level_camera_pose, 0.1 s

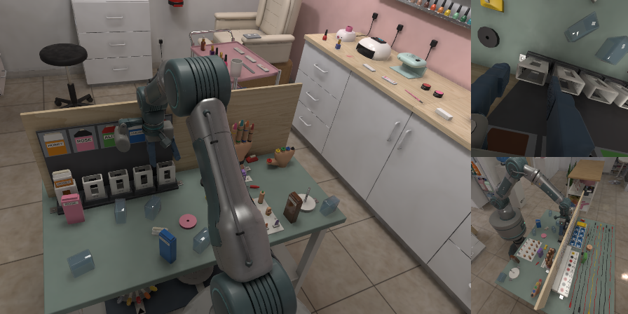R -187 746 857, -1 100 3, -91 1 -41, 66. Base. Camera 878, 7 63 77, 99 -12 0
R453687464499600503409501459066 B500500500

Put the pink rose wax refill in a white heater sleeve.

R446681459499600503409501459066
